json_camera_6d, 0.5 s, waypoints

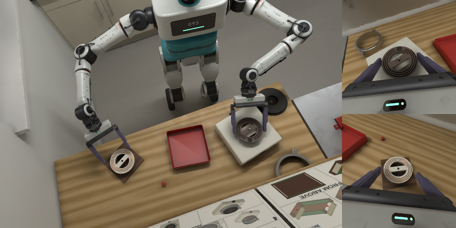R -270 195 1150, 45 79 42, -84 54 -11, 128. L 369 74 1103, 11 95 29, -99 9 8, 128. Base. Camera 1181, -10 -36 -93
{"right": {"position": [-0.270, 0.195, 1.150], "rotation": [0.312, 0.299, -0.902, -0.836, 0.538, -0.111], "gripper": 0.128}, "left": {"position": [0.369, 0.074, 1.103], "rotation": [-0.049, 0.296, -0.954, -0.993, 0.090, 0.079], "gripper": 0.128}, "base": [0.000, 0.000, 0.000]}

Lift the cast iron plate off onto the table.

{"right": {"position": [-0.270, 0.195, 1.149], "rotation": [0.312, 0.299, -0.902, -0.836, 0.538, -0.111], "gripper": 0.128}, "left": {"position": [0.370, 0.074, 1.103], "rotation": [-0.055, 0.296, -0.954, -0.993, 0.082, 0.082], "gripper": 0.087}, "base": [0.000, 0.000, 0.000]}
